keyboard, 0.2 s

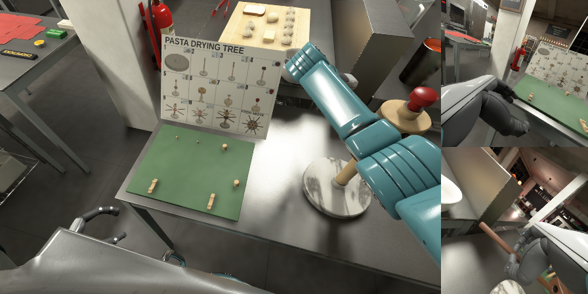R 327 433 461, 24 97 6, 95 -25 21, 0, tips 19 35 106, 19 55 108, 6 45 63. L -270 574 168, 76 50 42, 49 -1 -87, 54, tips 15 -12 124, 21 -81 125, 4 -81 125. Base. Camera 635, 0 81 59, 100 0 0

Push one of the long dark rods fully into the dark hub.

R> d2 s4 q1 x1
